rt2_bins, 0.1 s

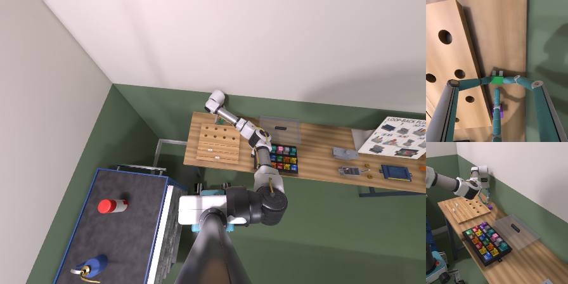R 630 -87 8, -4 -17 -98, 70 -71 9, 27, tips 0 -22 199, 18 12 199, -14 8 198. Base. Camera 35 -5 1110, 36 0 -93, -1 -100 0

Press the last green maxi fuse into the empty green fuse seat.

0 128 128 128 128 128 128 238 128 128 128 128 128 128 128 128 128 128 128 128
